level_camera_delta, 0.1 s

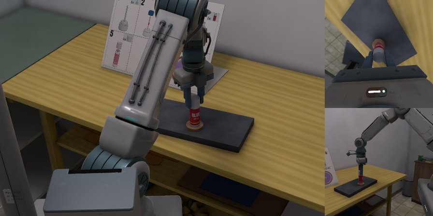R 54 871 1284, 1 100 1, 87 -1 49, 33. Base. Camera 993, -3 57 82, 100 5 0

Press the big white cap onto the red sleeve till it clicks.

R500501499499500500490 B500500500
